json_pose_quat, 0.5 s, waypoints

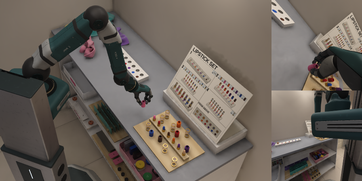R 350 -384 101, -11 -12 -99, 75 -66 0, 15, tips 16 33 124, 25 62 125, 6 63 125. Base. Camera -798 -753 1401, 66 24 -71, 35 -94 1
{"arm": {"position": [0.350, -0.384, 0.101], "rotation": [0.032, 0.909, 0.410, -0.075], "gripper": 0.015, "thumb": [0.016, 0.033, 0.124], "index": [0.025, 0.062, 0.125], "middle": [0.006, 0.063, 0.125]}, "base": [0.000, 0.000, 0.000]}

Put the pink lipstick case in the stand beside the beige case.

{"arm": {"position": [0.512, -0.269, 0.097], "rotation": [0.043, 0.820, 0.567, -0.057], "gripper": 0.000, "thumb": [0.017, 0.049, 0.119], "index": [0.023, 0.054, 0.122], "middle": [0.006, 0.056, 0.122]}, "base": [0.000, 0.000, 0.001]}
